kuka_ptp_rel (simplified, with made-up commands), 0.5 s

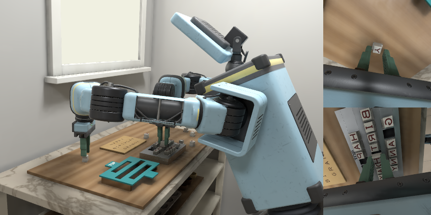R joints 121 4 -90 104 93 -95 6, 377 46 75, 1 -9 -100, -100 -8 0, 17. L joints 127 43 -105 84 97 -81 67, 583 281 53, 0 0 -100, -44 90 0, 27. Torso joints 380. Base. Camera -176 1075 471, 47 -85 -21, -87 -49 5

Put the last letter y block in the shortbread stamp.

R: PTP_REL {A1 -1.22, A2 0.11, A3 -1.67, A4 0.12, A5 -1.65, A6 1.40, A7 -0.01}
R: GRIP(12.1)
L: PTP_REL {A1 -0.29, A2 -0.22, A3 -1.69, A4 -0.11, A5 0.07, A6 1.92, A7 -0.04}
L: GRIP(13.0)
